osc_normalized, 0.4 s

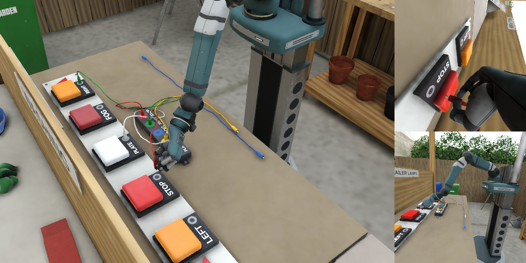R 722 259 94, 76 -28 -59, 33 94 -2, 2, tips 18 33 109, 19 54 109, 7 44 63. Base. Camera 1110 1033 1005, -43 -60 -67, -81 59 0

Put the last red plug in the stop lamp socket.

[0.002, 0.003, -0.083, -0.063, -0.041, 0.041, 1.00, 0.000, 0.000, 0.000, 0.000, 0.000, 0.000, 0.000, 0.000, 0.000, 0.000, 0.000, 0.000]
